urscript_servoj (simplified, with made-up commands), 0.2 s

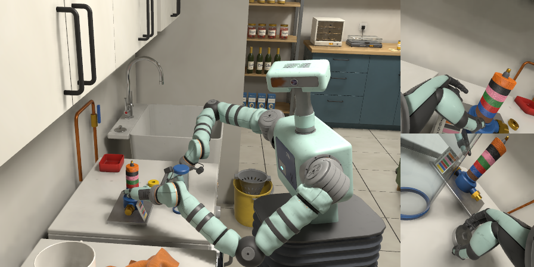R joints 74 73 -75 129 66 -86 114, 482 -206 12, 1 1 -100, 100 -7 0, 36, tips 13 13 105, 20 62 106, 5 62 105. L joints 52 12 -23 89 45 -56 90, 627 -66 104, 13 -90 -41, -99 -15 0, 40, tips 13 -4 104, 13 -75 105, 5 -37 62. Torso joints 196. Base. Camera 642 1286 832, -16 -92 -36, -99 16 2
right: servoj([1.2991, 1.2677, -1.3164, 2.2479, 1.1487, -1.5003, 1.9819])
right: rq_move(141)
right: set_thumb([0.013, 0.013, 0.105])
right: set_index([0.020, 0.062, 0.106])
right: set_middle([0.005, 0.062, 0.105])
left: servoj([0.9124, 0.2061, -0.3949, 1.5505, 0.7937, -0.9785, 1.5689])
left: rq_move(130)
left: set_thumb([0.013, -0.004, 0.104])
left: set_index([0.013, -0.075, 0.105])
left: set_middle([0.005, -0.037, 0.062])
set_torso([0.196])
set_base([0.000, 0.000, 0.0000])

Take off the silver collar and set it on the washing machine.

right: servoj([1.2998, 1.2672, -1.3185, 2.2442, 1.1544, -1.5002, 1.9771])
right: rq_move(136)
right: set_thumb([0.013, 0.012, 0.105])
right: set_index([0.020, 0.063, 0.106])
right: set_middle([0.005, 0.063, 0.105])
left: servoj([0.9350, 0.2171, -0.4374, 1.5245, 0.7725, -0.9421, 1.6024])
left: rq_move(137)
left: set_thumb([0.013, -0.005, 0.104])
left: set_index([0.013, -0.074, 0.105])
set_base([0.000, 0.000, 0.0001])
